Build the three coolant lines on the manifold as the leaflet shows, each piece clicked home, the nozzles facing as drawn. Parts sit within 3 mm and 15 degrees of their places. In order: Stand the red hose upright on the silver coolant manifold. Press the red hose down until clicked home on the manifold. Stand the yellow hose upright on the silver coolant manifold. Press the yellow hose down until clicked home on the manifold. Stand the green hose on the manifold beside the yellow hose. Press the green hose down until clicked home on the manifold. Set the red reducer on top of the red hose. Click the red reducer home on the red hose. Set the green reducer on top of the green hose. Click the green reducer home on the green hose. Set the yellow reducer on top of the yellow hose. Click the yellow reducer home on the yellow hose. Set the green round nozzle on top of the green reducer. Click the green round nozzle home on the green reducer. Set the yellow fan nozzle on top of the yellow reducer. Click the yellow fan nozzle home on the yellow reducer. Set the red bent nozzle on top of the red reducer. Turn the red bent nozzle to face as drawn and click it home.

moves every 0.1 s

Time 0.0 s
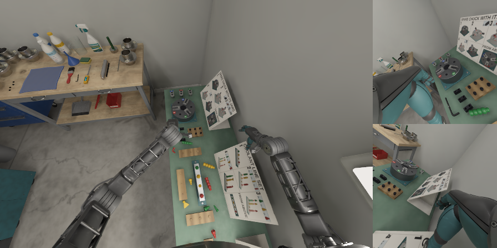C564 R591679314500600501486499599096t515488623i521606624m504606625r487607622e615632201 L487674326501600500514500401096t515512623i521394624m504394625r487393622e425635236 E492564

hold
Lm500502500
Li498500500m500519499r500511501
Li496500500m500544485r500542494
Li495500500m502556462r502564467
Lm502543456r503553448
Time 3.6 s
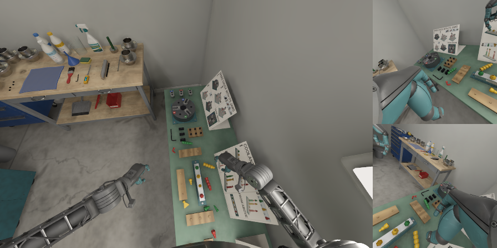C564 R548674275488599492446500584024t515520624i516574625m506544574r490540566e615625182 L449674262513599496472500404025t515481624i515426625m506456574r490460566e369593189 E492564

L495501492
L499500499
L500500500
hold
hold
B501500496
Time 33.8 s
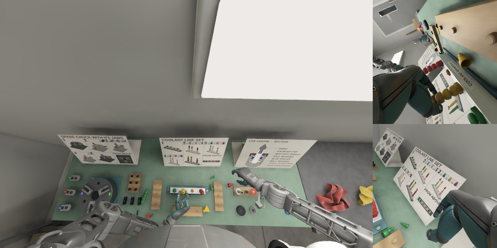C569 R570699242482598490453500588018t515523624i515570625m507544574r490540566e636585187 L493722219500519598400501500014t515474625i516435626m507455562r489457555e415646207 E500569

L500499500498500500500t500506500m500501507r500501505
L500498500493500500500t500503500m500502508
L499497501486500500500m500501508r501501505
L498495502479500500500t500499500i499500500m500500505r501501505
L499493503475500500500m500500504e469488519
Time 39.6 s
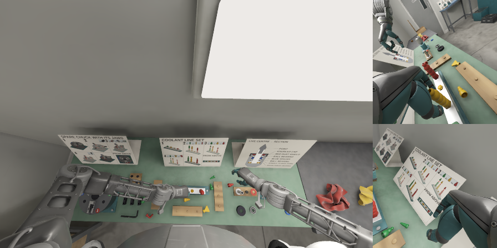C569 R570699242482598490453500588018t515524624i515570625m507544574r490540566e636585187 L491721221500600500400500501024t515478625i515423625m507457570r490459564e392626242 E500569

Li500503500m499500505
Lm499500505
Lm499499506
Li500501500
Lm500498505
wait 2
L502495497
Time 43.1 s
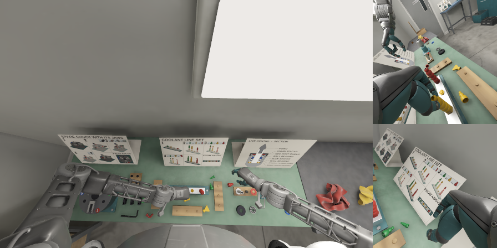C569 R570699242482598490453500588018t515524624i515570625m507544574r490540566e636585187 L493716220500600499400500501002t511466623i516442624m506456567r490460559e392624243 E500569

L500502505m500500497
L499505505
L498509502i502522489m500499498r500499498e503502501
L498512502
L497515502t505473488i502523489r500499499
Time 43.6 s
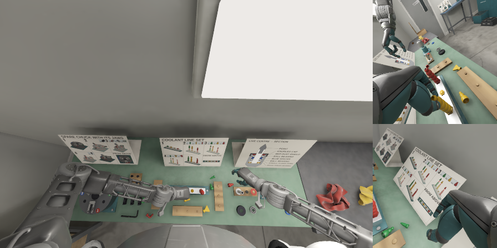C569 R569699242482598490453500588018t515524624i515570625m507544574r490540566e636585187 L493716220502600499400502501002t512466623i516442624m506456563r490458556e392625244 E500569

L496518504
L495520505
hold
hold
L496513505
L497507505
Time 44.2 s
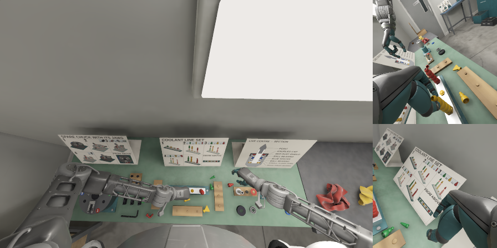C569 R570699242482598490453500588018t515524624i515570625m507544574r490540566e636585187 L493716220501600499400501501003t512467623i516443623m506456563r490458556e392625243 E500569

L499502505
L500497505
L500496505
hold
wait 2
L501498504t502486495i502512495
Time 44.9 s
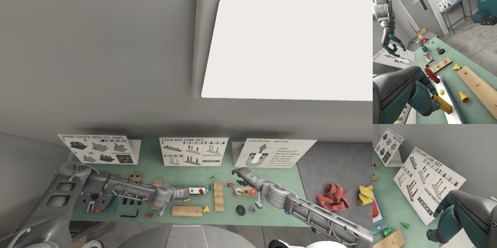C569 R570698242482598490453500588018t515524624i515570625m507544574r490540566e636585187 L493716220500600499400500501002t513466623i516442624m506456563r490458556e392624244 E500569

L501500504t500501500i500501500
Lt500502500i500498500
Lt500504500i499495500
Lt501511500i499487501m500500502r500501502
L500498503t502514500i499483501m500501505r500501505
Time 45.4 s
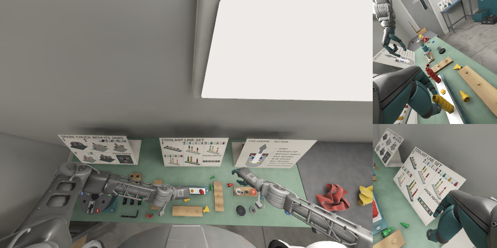C569 R570699242482598490453500588018t515524624i515570625m507544574r490540566e636585187 L493716221500600500400500501015t513474624i516433625m506456564r490458557e392624244 E500569

L500488501t502510501i499489501m500501504r500502506
L497478500t501504501i499496501m500501507r500501506
L484475502498501500500i500501500m500500506r500501505
L469479502495504500500i500501500m500500506e476469512
L454491504493506500500m500500502r500500502e474461515
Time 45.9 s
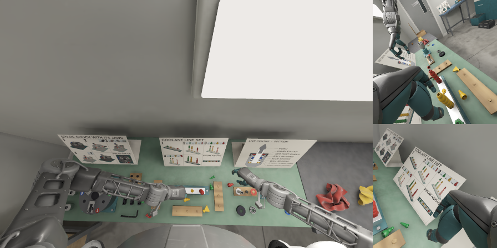C569 R569699242482598490453500588018t515524624i515570625m507544574r490540566e636585187 L485706221500600496400500504025t515481625i515426625m506457573r490460565e386617247 E500569

L447503504492507500500m500500501e479460516
L445512503491507501500e487462519
L448515504492507501500e498467524
L462513503494505501500e504477521
L478508502496503501500e506487515
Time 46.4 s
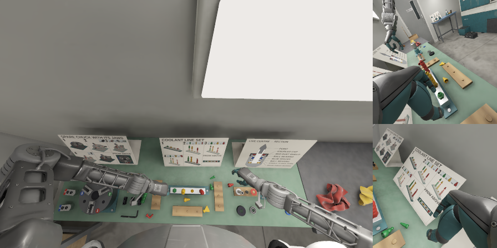C569 R569698242482598490453500588018t515524624i515570625m507544574r490540566e637585187 L461711222498599484401501514025t515481625i515426625m506457574r490460566e380600255 E500569

L488505500497502501500e505494508
L490505500498502501500e502497504
L489505500498502501500e500498501
L489505500498502501500e498499499
L489504501498502500500e497498498
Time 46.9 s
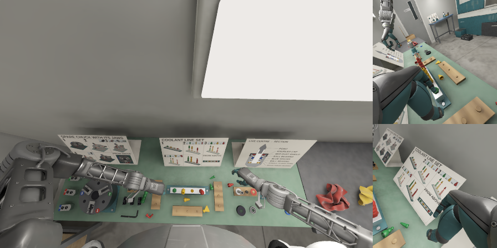C569 R570699242482598490453500588018t515524624i515570625m507544574r490540566e636585187 L456714223496598481402500518025t515481625i515426625m506457574r490460566e380598257 E500569

L489505501498502500500e497500497
L489505501498502500500e497500496
L488507501498502501500e492503489
L481510501497503501500e482508472
L473514501495504501500e477512461
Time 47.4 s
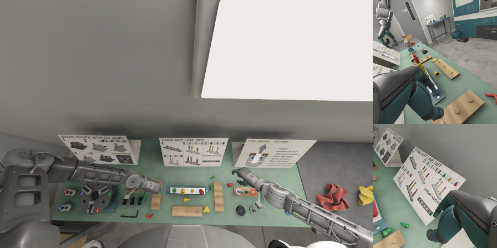C569 R570699242482598490453500588018t515524624i515570625m507544574r490540566e636585187 L448718223494597477402499522025t515481625i515426625m506457574r490460566e376599252 E500569

L467516500495505500500e480512461
L463522502495506501500e488513469
L459527502494506502500e497515480
L465529502494505502500e504516490
L476526502496504501500e508516497
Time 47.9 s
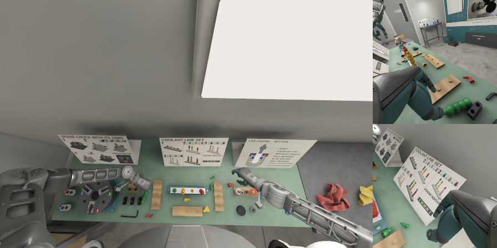C569 R569699242482598490453500588018t515524624i515570625m507544574r490540566e637585187 L431730224490594468405500530025t515481625i515426625m506457574r490460566e371606238 E500569

L489517501e507511499
Le503504500
hold
hold
hold
L499512495
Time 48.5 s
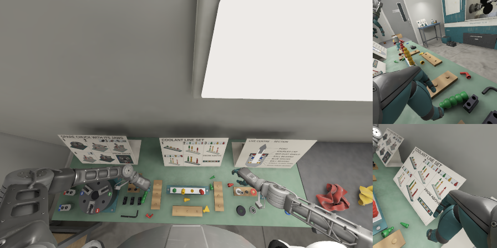C569 R570699242482598490453500588018t515524624i515570625m507544574r490540566e636585187 L429733224489594467405500531025t515481625i515426625m506457574r490460566e373609238 E500569

L499524491500499500500
L500529490
L500524494500499500500
L499520498
L500518498
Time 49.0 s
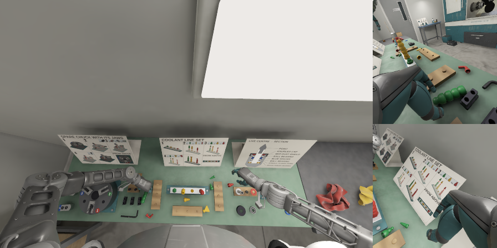C569 R570699242482598490453500588018t515524624i515570625m507544574r490540566e636585187 L428744221490594467405500530025t515481625i515426625m506457574r490460566e379618235 E500569

L501512499
hold
Lt499499500
hold
Lt498499500
L499501499t499495500i500505500
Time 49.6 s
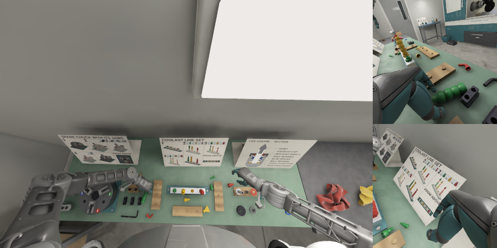C569 R569699242482598490453500588018t515524624i515570625m507544574r490540566e637585187 L429746221490594467405500530025t516481625i515426625m506457574r490460566e380620235 E500569

L499497499e498496503
L499496499t499494500
L500496500t500495500i500505500
Lt500495500i500504500
Lt500495500i500505500
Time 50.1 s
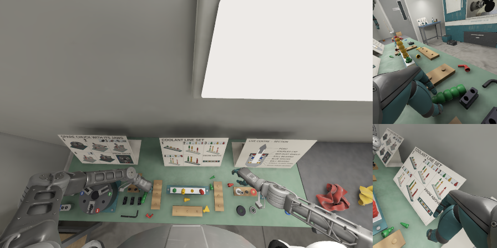C569 R570699242482598490453500588018t515523624i515570625m507544574r490540566e637585187 L429745220490594467405500530013t515473625i515433625m506457574r490460566e379618235 E500569

Lt500495500i500505500
Lt500495500i500505500
Lt500495500i500505500
Lt499495500i500505500
L501496500502499500500t499495500i500506500
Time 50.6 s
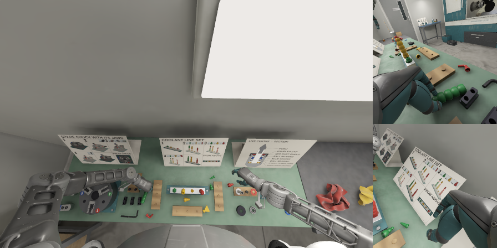C569 R570699242482598490453500588018t515524624i515570625m507544574r490540566e636585187 L429745221490594467405500530005t515468625i515439626m506457574r490460566e379618235 E500569

L505485499507498498500t500496498i501505498
L510474498513497496500t502490496i502510496m500500498r500500498
L518469497520497495500t502484494i502514494m500500497r500500497
L525470496524496494500e480475492
L531473496527495494500t501489497i501510497m500500497r500500497e490482504
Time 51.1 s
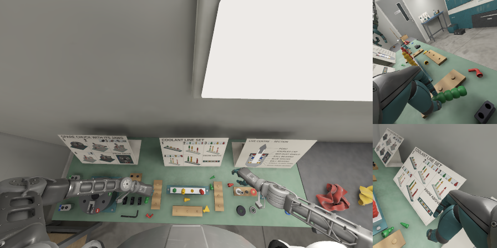C569 R570699242482598490453500588018t515524624i515570625m507544574r490540566e637585187 L437732220498600496403499524003t515466624i516440625m506457571r490460563e370608232 E500569

L530476496527494494500t501493498i501506498m500500497r500500497e498490511
L529479497527495495500m500500497e500500501
L530480496527495494500m500500497r500500497e498509482
L528483495527495496500i501507498m500500497e498515470
L528484496528495496500t501491497i501509497m500500497r500499497e502521466
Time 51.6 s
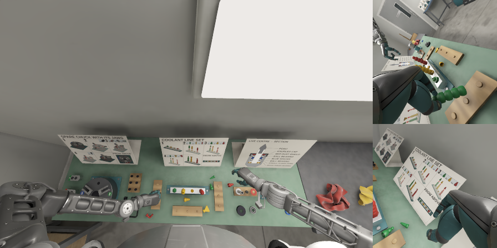C569 R570699242482598490453500588018t515523624i515570625m507544574r490540566e637585187 L452722220505591541401499515004t515467624i516440625m507456567r490460559e369608229 E500569

L529485498528495497500t501492498i501507498m500500497e508525471
L531485497528495497500t501491497i501509497
L533486497528496498500m500499498r500499499
L533486497528496499500t501492498i501508498
L534488498527495499500t501493498i501507498r500499499
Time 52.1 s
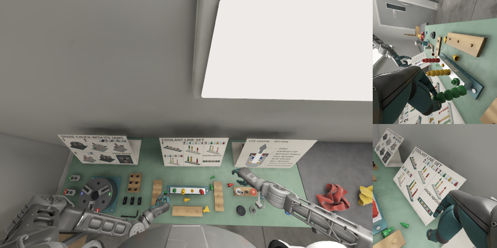C569 R570698242482598490453500588018t515524624i515570625m507544574r490540566e637585187 L467713220503561579400498506004t515467624i516440625m507455563r490458557e377623217 E500569

L533490499524495499500
L529496499519497500500
L521502499514498500500
L511503500508499500500
L504501500
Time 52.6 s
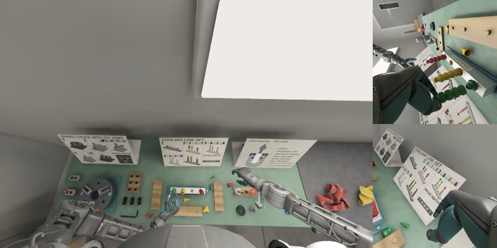C569 R570698242482598490453500588018t515523624i515570625m507544574r490540566e636585187 L478711220499539592400498500004t516467624i516440625m507455563r490458556e390635211 E500569

hold
hold
L499505499498500499500
L499509499497500498500e504501504
L499510499498500498500
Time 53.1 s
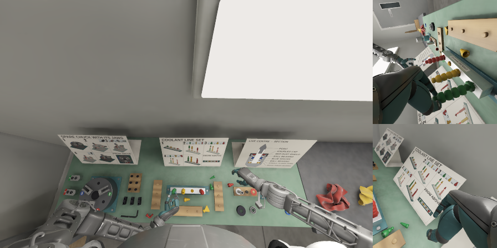C569 R569699242482598490453500588018t515524624i515570625m507544574r490540566e637585187 L478713220500541591400499500004t516467624i516440625m507455563r490458556e391635211 E500569

L500508500
L499509499
L500508500
L500505500
hold
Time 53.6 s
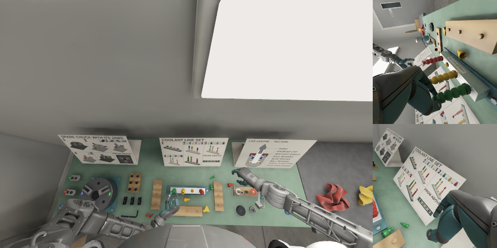C569 R570699242482598490453500588018t515524624i515570625m507544574r490540566e636585187 L478717220500541591400500500004t515467624i516440625m507455563r490458556e393637211 E500569

Lt501491498i501509497r500499500
Lt502490497i502511496
Lt502488497i502512496
Lt501494498i501506498
L500501500499500500500t500500499i500499500r500501500
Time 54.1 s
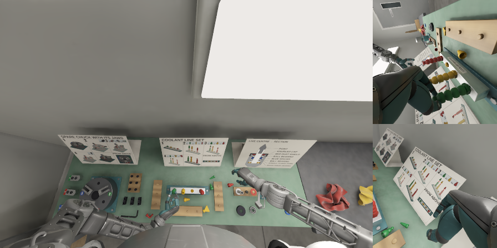C569 R570699242482598490453500588018t515524624i515570625m507544574r490540566e636585187 L478717220500541591400500500004t515467624i516440625m507455563r490457556e393637211 E500569

Lt500502500i500497500
Lt500504500i499496500
Lt501510500i500491500m500500502r500501502
Lt501511500i500491500m500501505r500501505
L500500501496500500500t500507500i500494500m500501504r500502507
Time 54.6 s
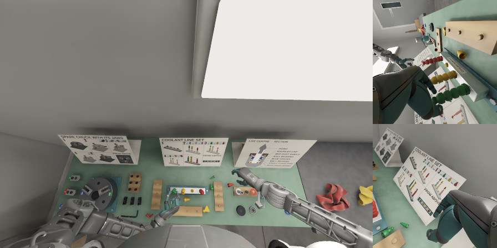C569 R570699242482598490453500588018t515524624i515570625m507544574r490540566e636585187 L478717220500542591400500500019t515477624i515430625m507456566r490459559e393636211 E500569

L500498501489500500500m500501507
L499497502483500500500t500499500m500500506r500501505
L499496503478500500500m500500506
L500496504475500500500m500500502e480484516
L501496504473500500500m499500501e482483518
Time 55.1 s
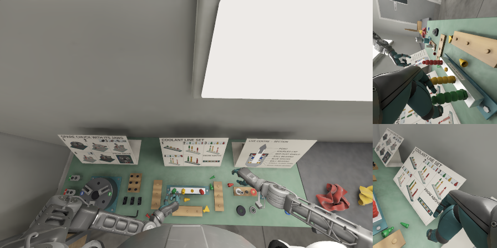C569 R570699242482598490453500588018t515524624i515570625m507544574r490540566e636585187 L478717220500570571400500500019t515477624i515429625m507457574r490460565e385631216 E500569

L501496504473500500500e485484519
L500496504473499500500
L500497505474500500500m500500501
L500497505474500500500
L501498505473500500500
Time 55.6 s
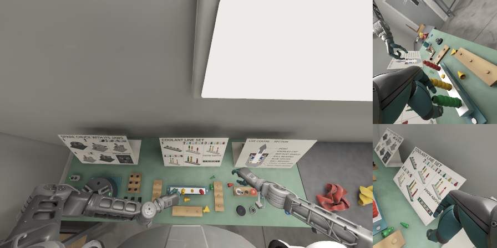C569 R570699242482598490453500588018t515523624i515570625m507544574r490540566e637585187 L478716221500594533400500501019t515477624i515429625m506457574r490460565e379623226 E500569

L501499505473499500500e505484543
L502499505476499499500e514482555
L501499504481499500500e523480561
L499500503487500501500e523483549
L498501501
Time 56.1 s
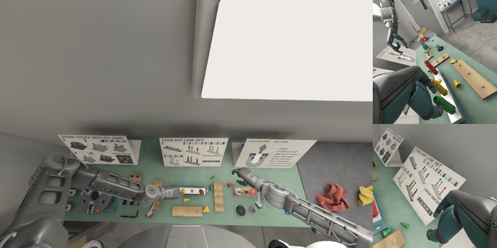C569 R570699242482598490453500588018t515524624i515570625m507544574r490540566e636585187 L478716221500600501400500500019t515477624i515429625m506457574r490460565e386614250 E500569

hold
hold
hold
L499500500t500497500i500504500
L498500499
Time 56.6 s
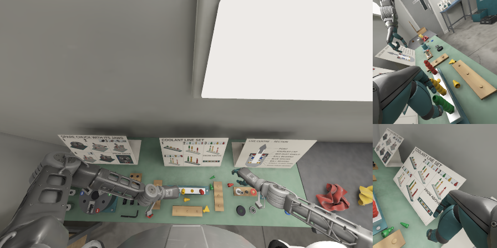C569 R570699242482598490453500588018t515524624i515570625m507544574r490540566e636585187 L478716221500600500400500500017t515476624i515430625m506457574r490460565e387614251 E500569

hold
Lt500497500i500503500
Li500503500m500500499
Li500502500m500499500
Lt500496499i500505499m500500499
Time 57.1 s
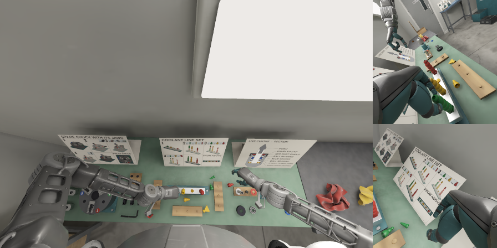C569 R570699242482598490453500588018t515524624i515570625m507544574r490540566e636585187 L478716221500600500400500500012t515472624i516434625m506457574r490460565e386614251 E500569

Lt500497500i500504500m500500501
Lt500498501
Lt500499501i500502501
Lt500497500i500504500
Lt499495500i500505500
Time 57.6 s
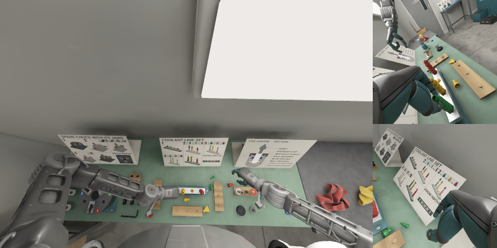C569 R570699242482598490453500588018t515524624i515570625m507544574r490540566e636585187 L478716221500600500400500500006t515469624i516439626m506457575r490460565e386614251 E500569

Lt500495500i500501500
Lt501490497i502511496m500500498
Lt502479492i504522491m500500497r500500497
Lt504471487i506531485
Li505529486m500500497r500500497
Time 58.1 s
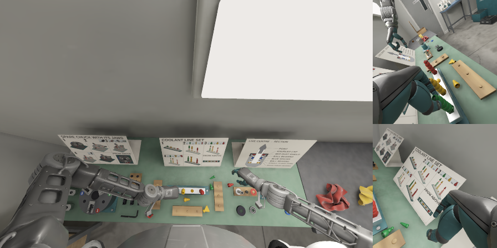C569 R570699242482598490453500588018t515524624i515570625m507544574r490540566e636585187 L478716221500600500400500500002t515466624i516442625m506457572r490460563e386614251 E500569

Lt504471487i506529486m500500497r500500497
Lt503471487m500500497
Lm500500497r500500497
hold
Lm500500497r500499497
L499501500
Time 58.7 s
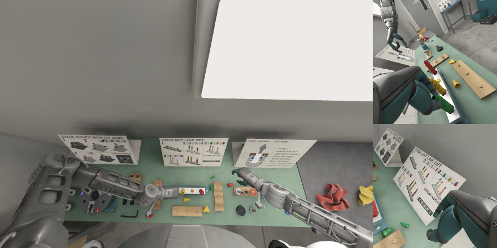C569 R570699242482598490453500588018t515523624i515570625m507544574r490540566e636585187 L478716221500600500400500500002t515466624i516441625m506456568r490460559e386614251 E500569

L498504500m500500497r500499498
L498507500
L497510500m500500497r500499499
L496514501
L495516501
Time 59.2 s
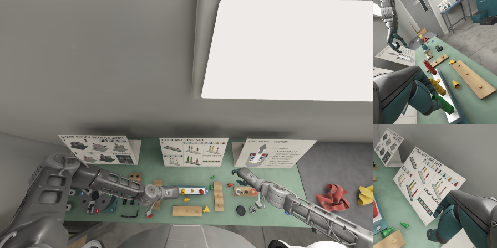C569 R569699242482598490453500588018t515524624i515570625m507544574r490540566e636585187 L478717221501600500400501501002t515466624i516441625m506456564r490458556e386614250 E500569

L494519501m500499499r500499499
Lt503477491i505524490m500499500
Lt502483494i503519493m500499501r500499501
Lt501488497i502513496m500500502r500500502
Lt501493499i501507498m500501503r500501503
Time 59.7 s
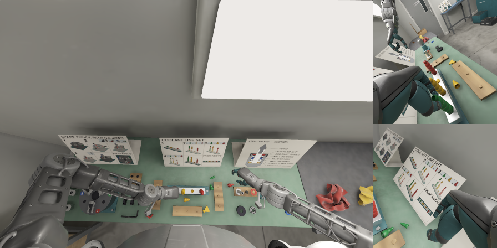C569 R570699242482598490453500588018t515524624i515570625m507544574r490540566e636585187 L478717221502600500400502501004t515467624i516441625m507455564r490457557e386614250 E500569

Lt501494499m500501504r500502503
L494515501m500501504r500501503
L496509501
L497504500m500500503r500500502
L499499500
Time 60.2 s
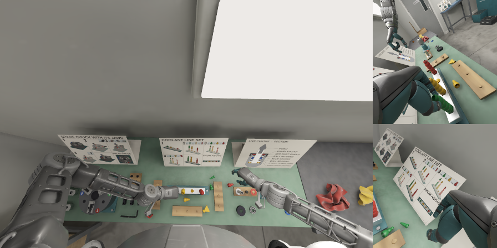C569 R570699242482598490453500588018t515524624i515570625m507544574r490540566e636585187 L478716221501600500400501500004t515467624i516440625m507457569r490459561e386614251 E500569

L499497500r500501502
L500497500
Lt501492498i502509497
Lt501491498i502511497r500500499
Lt501490497i502512496m500500499
R500503499t500497500i500503500 Lt501492498i501510497
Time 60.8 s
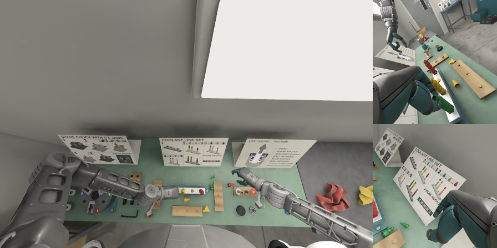C569 R570699242482598490453500588018t515523624i515570625m507544574r490540566e636585187 L478716221500600500400500500004t515467624i516440626m507457570r490459562e387613252 E500569

R502513493501503499500 L500500500t500497499i500503499r500500501
R505526486502507497500 Lt500501500i500499500m500500501
R506538479502512496500 Lt500503500i500496500m500500501
R507545477502514494500 Lt500505500i500494500
R506547476502515494500 Lt500509500i499490500m500500502r500500502
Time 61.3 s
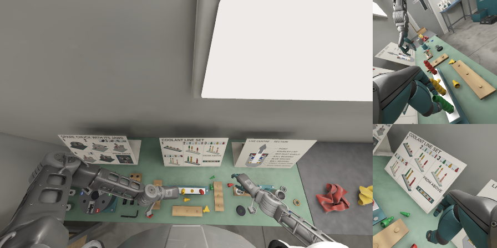C569 R573715234487599496468500595023t515521624i515573625m507544574r490540566e626597169 L478716221500600500400500500010t515471624i516436626m507457570r490459563e387613252 E500569

R506546477502514494500 L500499500t500507500i499493500
R504539483501511495500 L500490501t500504500m500500502r500500503
R503531489501508496500 L498480502500499500500m499500502e495487508
R502517495 L488475506499493500500e482480499
L476475510497486500500m500500502e467476483
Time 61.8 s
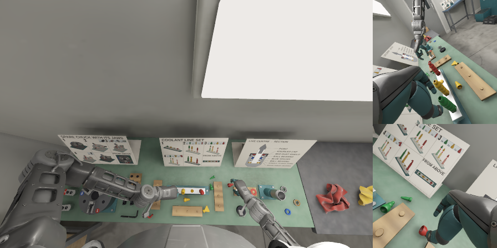C569 R574730228492600499482499598023t515521624i515573625m507544574r490540566e604611153 L475708222500600499400500494018t515477624i515430626m506457573r490459566e384609253 E500569

L465480514496480499500m500500501
L461486517496477499500
L458491516495475499500
L460493516495474498500
L460495516496474498500
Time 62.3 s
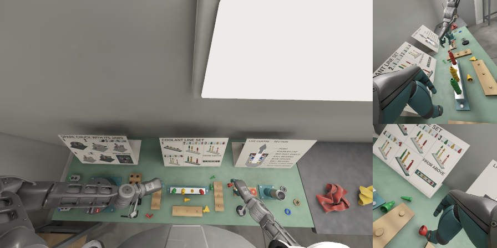C569 R574730228492600499482500598023t515521624i515573625m507544574r490540566e604611153 L455702230504600492411500455018t515477624i515430626m506457574r490459566e364596233 E500569

R500501500 L460496516496475498500
L459496517497475497500
L458496517497475497500
L456496516497475497500
L457496517497476496500
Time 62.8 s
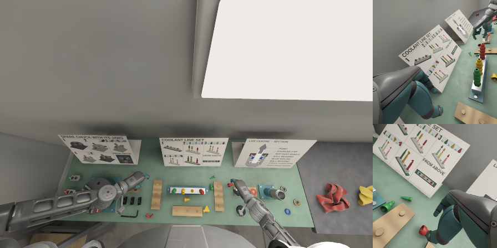C569 R574730228492600499482500598023t515521624i515573625m507544574r490540566e604611153 L435699238514598489438500422018t515477624i515430626m506457574r490459566e356584215 E500569

L461497515498480497500
L470498512498485498500
L483498507499492499500
hold
hold
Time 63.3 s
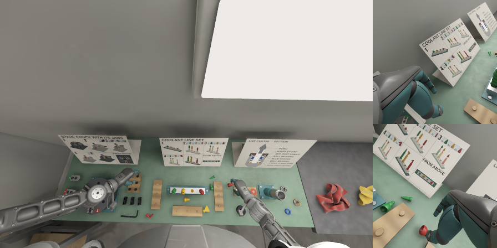C569 R574730228492600499482500598023t515521624i515573625m507544574r490540566e604611153 L424698243518598490452500412018t515477624i515430626m506457574r490459566e354578209 E500569

hold
hold
R499510500
R498521500
R497528500
R498527500
